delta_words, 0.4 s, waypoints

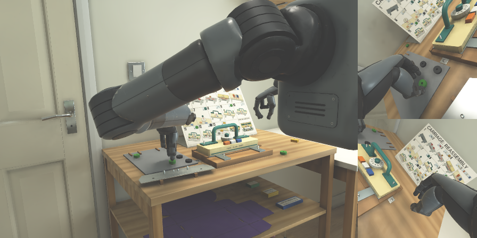R 365 218 1190, -1 100 1, -77 -1 64, 21, tips 17 28 124, 25 66 125, 6 66 125, -13 40 67. L -39 311 983, -1 100 0, 5 0 -100, 33, tips 17 -22 124, 26 -71 125, 6 -71 125, -13 -40 67. Base. Camera 356, -1 18 98, 100 4 0

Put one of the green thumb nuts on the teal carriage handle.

R right 88 down 13 away 41 ccw 10 tipright 1 open 1t500500500i500500500m500500500r500500499 L right 0 close 1t500500500i500500500m500500500r500500499 B500500500
